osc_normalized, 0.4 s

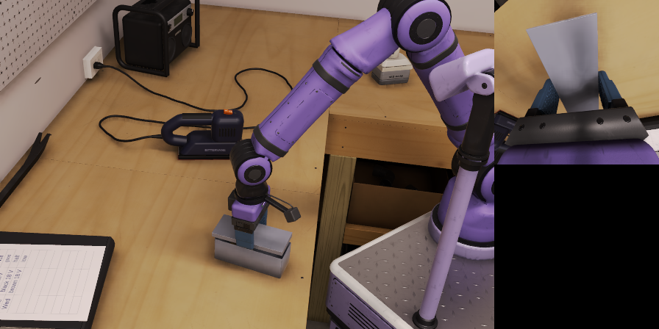R 446 432 88, 1 -8 -100, -53 85 -7, 65. Camera -393 1103 986, 66 -51 -56, -59 -81 5

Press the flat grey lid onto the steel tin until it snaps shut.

[0.001, 0.001, -0.072, 0.000, 0.000, 0.000, -0.17]
